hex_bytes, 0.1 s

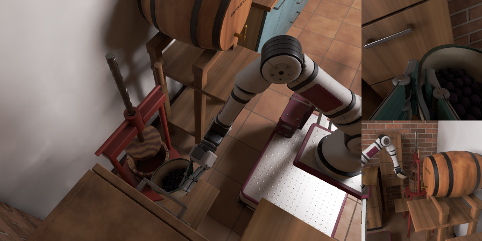R -34 889 301, -54 31 -78, -71 32 62, 8. Camera 1785, -5 84 54, 100 6 0

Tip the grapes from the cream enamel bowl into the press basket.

8AB86D8397C184A8C6FD0
